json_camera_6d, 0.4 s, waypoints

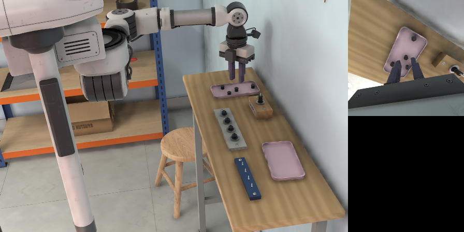R 214 -131 1562, 8 85 53, 74 30 -60, 27. Base. Camera 1579, -7 -85 -52
{"arm": {"position": [0.214, -0.131, 1.562], "rotation": [0.664, -0.438, 0.606, 0.744, 0.302, -0.596], "gripper": 0.027}, "base": [0.000, 0.000, 0.000]}

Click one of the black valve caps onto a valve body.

{"arm": {"position": [0.214, -0.104, 1.578], "rotation": [0.664, -0.439, 0.606, 0.744, 0.303, -0.596], "gripper": 0.027}, "base": [0.000, 0.000, 0.000]}
